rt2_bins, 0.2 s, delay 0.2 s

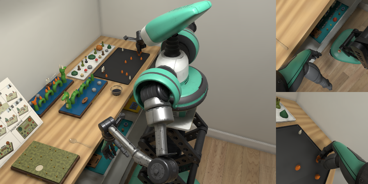R 409 -615 39, 1 -7 -100, 27 -96 7, 0, tips 14 40 124, 22 53 125, 6 54 125, -9 41 58, -21 40 52. L 181 268 -28, -61 10 -78, -74 26 61, 96, tips 15 12 123, 21 -106 124, 4 -106 125, -13 -107 122, -28 -104 102. Base. Camera -190 1032 1035, 27 -74 -62, -94 -35 1

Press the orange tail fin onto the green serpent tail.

0 128 128 129 128 128 128 255 128 128 128 128 128 128 128 128 128 128 128 128 128 129 127 128 128 128 128 128 128 0 128 128 128 128 128 128 128 128 128 128 128 128 128 128 128 128 128 128
